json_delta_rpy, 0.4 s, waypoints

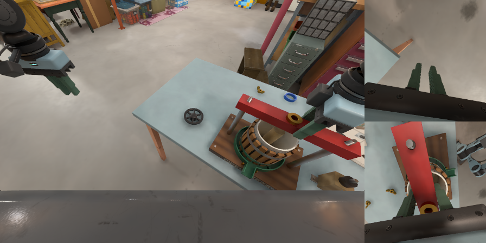R 372 -311 966, -1 0 -100, -82 58 1, 39. L 515 364 962, 0 1 -100, 7 100 1, 18. Base. Head 0 56. Camera 201 0 1249, 56 0 -83, 0 -100 0

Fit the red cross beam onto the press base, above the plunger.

{"right": {"position": {"x": 0.0, "y": 0.9, "z": -0.6}, "rotation": {"roll": 0.1, "pitch": -0.1, "yaw": 0.0}, "grip": 0.00}, "left": {"position": {"x": -0.1, "y": 0.1, "z": 0.0}}, "base": {"forward": -0.1, "left": -0.2, "turn_left": 0.0}, "head": {"pan": -0.1, "tilt": 0.0}}
